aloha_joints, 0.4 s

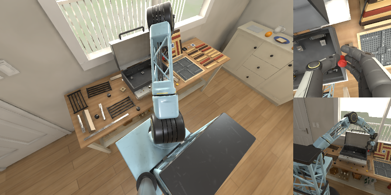R joints 31 54 -20 73 19 55 55, 670 -565 217, 1 -2 -100, -34 -94 1, 12, tips 0 -18 175, 30 4 175, 0 18 178, -30 18 178. Torso joints 597. Base. Camera -5 161 954, 42 -32 -85, -60 -80 0
[0.550, 0.949, -0.349, 1.266, 0.340, 0.961, 0.967, 0.08, 0.000, -0.018, 0.175, 0.030, 0.004, 0.175, 0.000, 0.018, 0.178, -0.030, 0.018, 0.178, 0.597, 0.000, 0.000, 0.000]

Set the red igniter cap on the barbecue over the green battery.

[0.587, 0.843, -0.227, 1.447, 0.232, 0.850, 0.512, 0.00, 0.000, -0.009, 0.172, 0.030, 0.004, 0.175, 0.000, 0.010, 0.175, -0.030, 0.011, 0.176, 0.597, 0.000, 0.000, 0.000]
